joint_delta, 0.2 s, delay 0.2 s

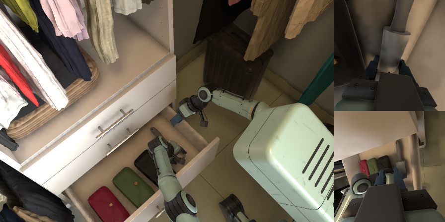R joints 12 45 28 58 -11 52 -1, 568 -112 594, 25 51 -82, 7 -86 -51, 26. L joints -13 78 5 32 -4 65 14, 490 -61 399, -15 -38 -91, 8 -93 37, 57. Torso joints 11. Camera 101 248 1804, 39 -26 -88, -61 -79 -4

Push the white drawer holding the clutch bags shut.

R491304471803441365605494 L502395502611504506506500
